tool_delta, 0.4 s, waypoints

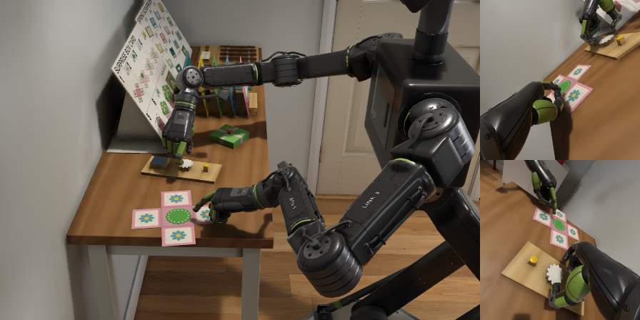R -139 787 1289, -1 100 -3, -21 -3 -98, 32, tips 16 15 108, 16 79 109, 6 44 74, -10 40 66, -21 39 59. L -38 814 1045, -34 94 8, 92 35 -20, 0, tips 33 -78 95, 29 -109 122, 5 -40 64, -10 -38 58, -22 -37 55. Base. Camera 1626, 1 52 85, 100 -2 0

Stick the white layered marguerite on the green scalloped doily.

R500499517500500500501t500501500i500501501m500500500r500500500l500500501 L499500500501500500500t500499499i500500500m500500500r500500500l501500500 B500500500
